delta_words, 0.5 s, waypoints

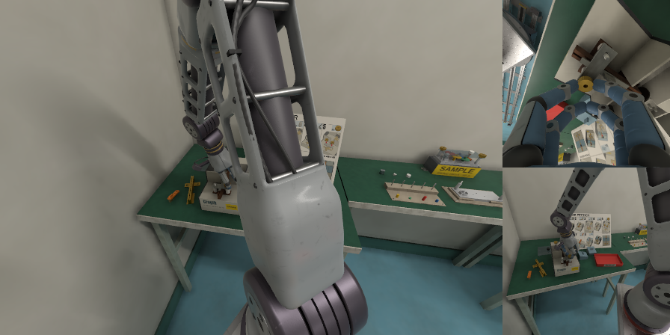R -74 459 535, 26 96 12, -44 0 90, 18, tips 19 -17 146, 18 16 146, -18 6 143, -18 -6 143. Base. Head -50 37. Camera 1388, 0 60 80, 100 0 0

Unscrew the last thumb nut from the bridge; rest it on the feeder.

R left 11 away 8 ccw 55 close 14t500512496i500483494m500495498r500505498 B500500500
